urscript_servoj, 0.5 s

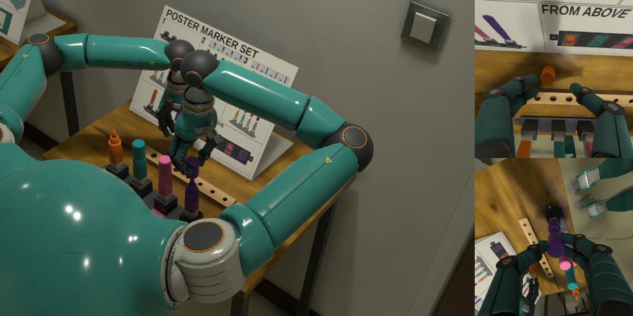R joints 119 50 -58 121 106 -100 -56, 374 -41 196, -1 3 -100, -91 42 2, 17, tips 0 -16 145, 12 18 147, -12 18 146. L joints 108 51 -70 90 -91 90 -38, 558 105 71, 1 0 -100, -18 -98 0, 50, tips 0 34 145, 12 -33 147, -12 -33 146. Torso joints 359. Base. Camera -436 -502 1069, 67 30 -67, 47 -88 7
servoj([2.0726, 0.8776, -1.0152, 2.1053, 1.8515, -1.7511, -0.9720]) # right
rq_move(220) # right
set_thumb([0.000, -0.016, 0.145]) # right
set_index([0.012, 0.018, 0.147]) # right
set_middle([-0.012, 0.018, 0.146]) # right
servoj([1.8892, 0.8944, -1.2298, 1.5672, -1.5899, 1.5763, -0.6599]) # left
rq_move(154) # left
set_thumb([0.000, 0.034, 0.145]) # left
set_index([0.012, -0.033, 0.147]) # left
set_middle([-0.012, -0.033, 0.146]) # left
set_torso([0.359])
set_base([0.000, 0.000, 0.0000])

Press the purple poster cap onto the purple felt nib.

servoj([2.0470, 0.8799, -1.0238, 2.1176, 1.8328, -1.7369, -0.9747]) # right
rq_move(249) # right
set_thumb([0.000, 0.008, 0.133]) # right
set_index([0.012, -0.004, 0.138]) # right
set_middle([-0.012, -0.001, 0.138]) # right
set_index([0.012, -0.033, 0.146]) # left
